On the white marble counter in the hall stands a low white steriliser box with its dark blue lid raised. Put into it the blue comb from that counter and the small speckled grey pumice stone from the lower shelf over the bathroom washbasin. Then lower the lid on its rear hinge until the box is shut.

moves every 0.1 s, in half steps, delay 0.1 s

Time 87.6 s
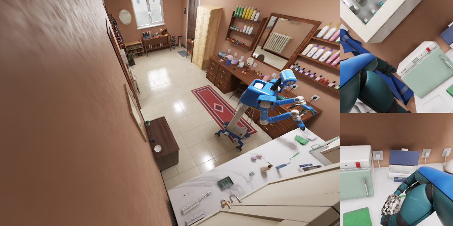C551 R885825432560579490483500401030t515515625i515575625m506545563e817853488 L933820480523584451464554576096t515512623i521394624m504394625e892856574

B557493496
B551494496
B543494496
B535495496
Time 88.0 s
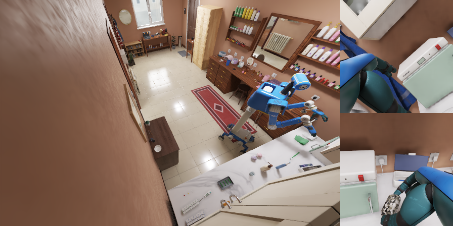C551 R900825412560579489482500402030t515515625i515575625m506545563e830854469 L948820460522584451465554576096t515512623i521394624m504394625e906856553

B528496497
B520498498
B511499499
hold
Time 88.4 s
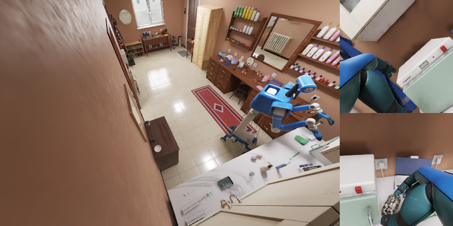C551 R904825401560579489481500402030t515515625i515575625m506545563e837854459 L954820448522584451466554577096t515512623i521394624m504394625e914856542

hold
hold
hold
hold
